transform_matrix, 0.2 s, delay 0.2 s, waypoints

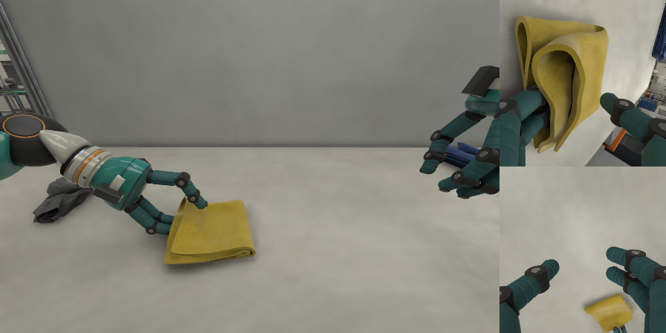R 435 -287 938, 4 26 -97, -95 30 4, 49, tips 0 -34 146, 12 32 147, -12 32 147. L 453 106 850, 8 -80 -59, 6 -59 80, 35, tips 0 27 145, 12 -26 146, -12 -26 147. Base. Head 0 25. Camera 200 0 1059, 91 0 -42, 0 -100 0
right matrix: -0.300 -0.953 0.043 0.435 -0.918 0.301 0.257 -0.287 -0.258 0.037 -0.965 0.938; gripper: 0.049; thumb: 0.000 -0.034 0.146; index: 0.012 0.032 0.147; middle: -0.012 0.032 0.147
left matrix: 0.995 0.065 0.080 0.453 0.102 -0.591 -0.800 0.106 -0.005 0.804 -0.595 0.850; gripper: 0.035; thumb: 0.000 0.027 0.145; index: 0.012 -0.026 0.146; middle: -0.012 -0.026 0.147
base: 0.000 0.000 0.000
head: 0.001 0.436

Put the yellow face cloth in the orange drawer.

right matrix: -0.299 -0.953 0.042 0.434 -0.919 0.299 0.258 -0.286 -0.259 0.038 -0.965 0.939
left matrix: 0.995 0.065 0.080 0.453 0.103 -0.598 -0.795 0.131 -0.004 0.799 -0.602 0.850; gripper: 0.039; thumb: 0.000 0.028 0.145; index: 0.012 -0.027 0.146; middle: -0.012 -0.027 0.147
